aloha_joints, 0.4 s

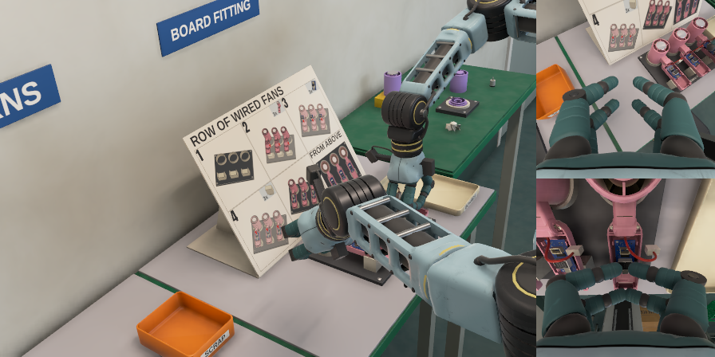R joints 93 27 -114 105 -88 68 -8, 393 -68 43, -9 0 -100, -11 -99 1, 6, tips 19 -11 109, 19 11 109, -19 5 107, -19 -6 108. L joints 101 95 -113 132 -96 37 -94, 451 254 164, 54 -45 -71, -64 -77 0, 18, tips 19 17 131, 19 -17 131, -19 -17 131, -19 17 131. Torso joints 692. Base. Camera 62 960 752, 47 -72 -50, -86 -51 -8
[1.759, 1.664, -1.969, 2.301, -1.683, 0.644, -1.633, 0.16, 0.019, 0.017, 0.131, 0.019, -0.017, 0.131, -0.019, -0.017, 0.131, -0.019, 0.017, 0.131, 1.620, 0.474, -1.989, 1.834, -1.535, 1.193, -0.137, 0.05, 0.019, -0.011, 0.109, 0.019, 0.011, 0.109, -0.019, 0.005, 0.107, -0.019, -0.006, 0.108, 0.692, 0.000, 0.000, 0.000]

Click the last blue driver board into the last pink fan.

[1.759, 1.654, -1.970, 2.293, -1.682, 0.643, -1.632, 0.16, 0.019, 0.017, 0.131, 0.019, -0.018, 0.130, -0.019, -0.017, 0.131, -0.019, 0.017, 0.131, 1.584, 0.459, -2.008, 1.798, -1.560, 1.166, -0.146, 0.00, 0.019, -0.006, 0.105, 0.019, 0.001, 0.102, -0.019, -0.001, 0.102, -0.019, 0.001, 0.103, 0.692, 0.000, 0.000, 0.000]
